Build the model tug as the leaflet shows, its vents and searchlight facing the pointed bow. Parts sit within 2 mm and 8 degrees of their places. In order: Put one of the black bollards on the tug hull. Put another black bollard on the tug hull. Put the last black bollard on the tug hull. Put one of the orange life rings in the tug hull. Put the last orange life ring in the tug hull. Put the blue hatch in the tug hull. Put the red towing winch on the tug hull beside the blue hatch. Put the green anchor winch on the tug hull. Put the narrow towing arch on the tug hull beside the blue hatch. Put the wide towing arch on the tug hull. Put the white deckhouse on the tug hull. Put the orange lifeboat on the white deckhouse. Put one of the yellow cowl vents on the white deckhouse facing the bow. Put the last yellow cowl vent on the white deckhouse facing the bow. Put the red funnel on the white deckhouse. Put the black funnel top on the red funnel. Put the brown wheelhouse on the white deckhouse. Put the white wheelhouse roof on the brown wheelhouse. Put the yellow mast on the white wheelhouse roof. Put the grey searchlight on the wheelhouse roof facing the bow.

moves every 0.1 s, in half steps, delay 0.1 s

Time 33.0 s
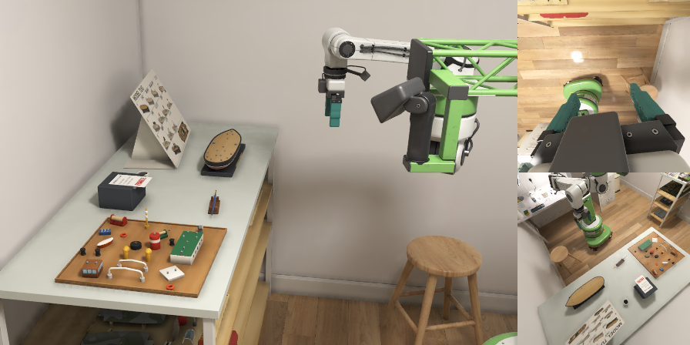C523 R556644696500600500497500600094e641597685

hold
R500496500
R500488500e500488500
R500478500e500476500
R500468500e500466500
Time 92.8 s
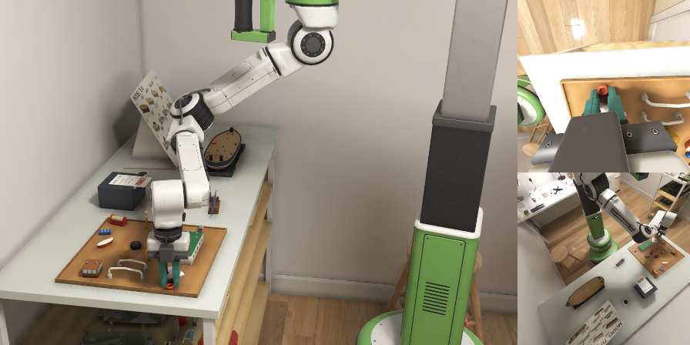C523 R449707574500600500400500501019e455625657

R506416527500498500500e477466540
R509418551500494500500e477466561
R512432576500490500500e483470583
R513458598500486500500e492478599
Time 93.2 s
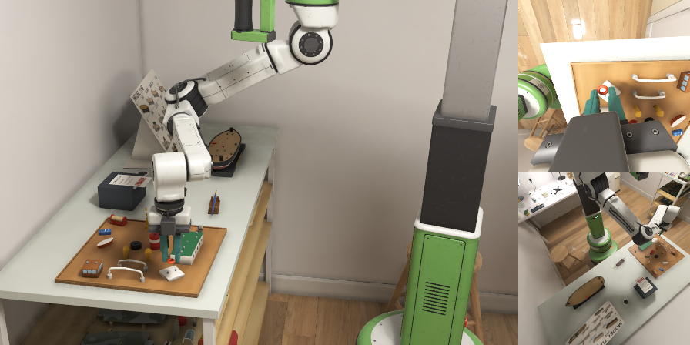C523 R450691582500600500400500498019e450618670

R516478610501482499500e502484606
R517492614501482499500e511488611
R517498614501482499500e518486610
R517502614501480499500e524480610
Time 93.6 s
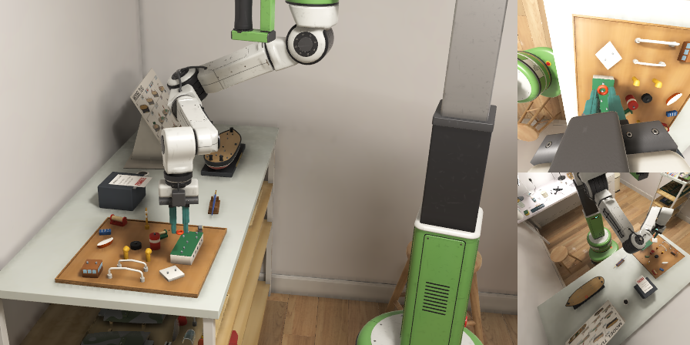C523 R453686605500600500401500485019e452615693

R517502614500480500500e530474608
R517500614500482500500
R517500614501482499500
R515500613501482499500
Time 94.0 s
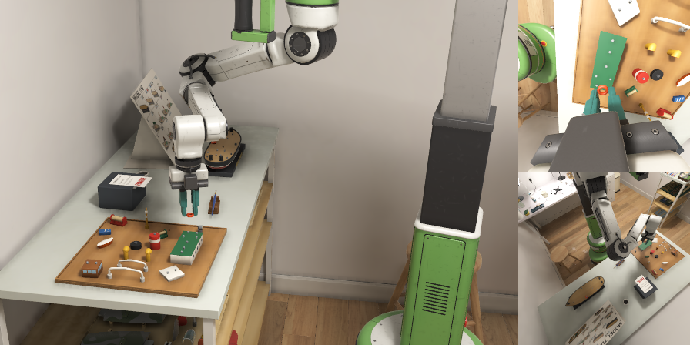C523 R457687630500600499404499471019e460609717

R515500613501482499500
R515500613500482500500
R517500614500482500500e568444587
R517498614500482500500
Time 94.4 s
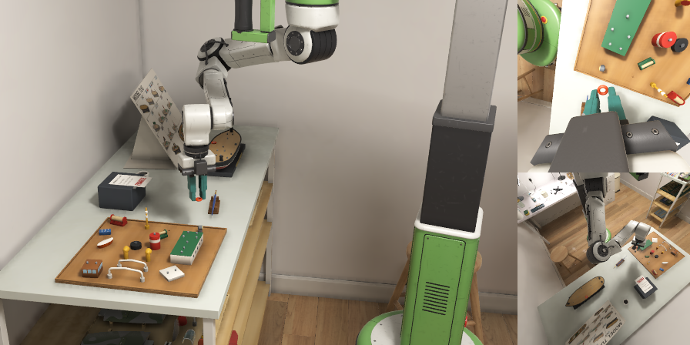C523 R460687654500600499409500459019e474599737

R515498613501480499500
R517500614501480499500
R517500614500482500500
R517500614500482500500e591452550
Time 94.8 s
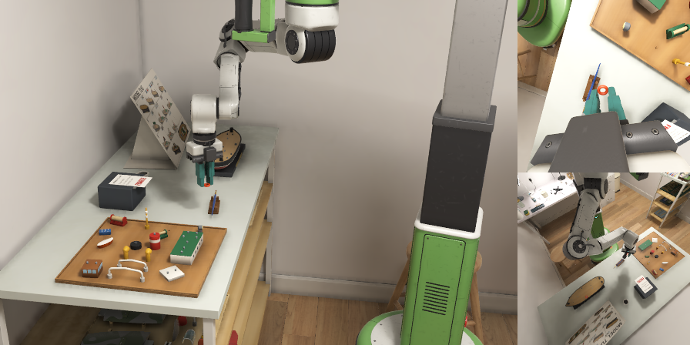C523 R464687679500600500416500446019e491586751

R515500613501482501500e612478550
R515498613501482501500e624502542
R515498613500482500500e621496533
R515500613500480500500e605488521
